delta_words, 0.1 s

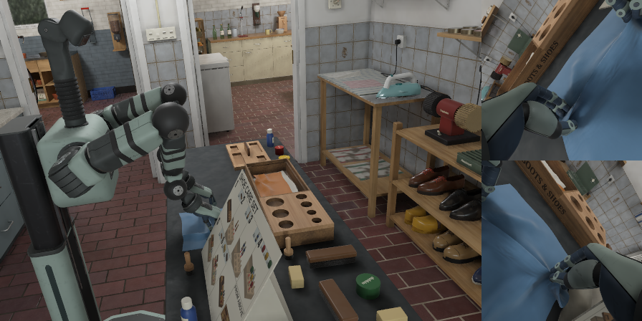R -144 692 1076, 0 100 0, 99 -1 17, 0, tips 14 36 105, 19 45 106, 2 40 104, -10 38 102. L -185 714 1241, 1 100 0, -99 1 -15, 15, tips 12 -23 105, 18 -50 106, 3 -52 106, -11 -54 102. Base. Camera 728, -3 39 92, 100 8 0

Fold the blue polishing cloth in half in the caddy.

R right 0t503534480i496477488m502493496r500501500 L right 3 away 1 close 10t500495500i500507500m500506500r500505500 B500500500
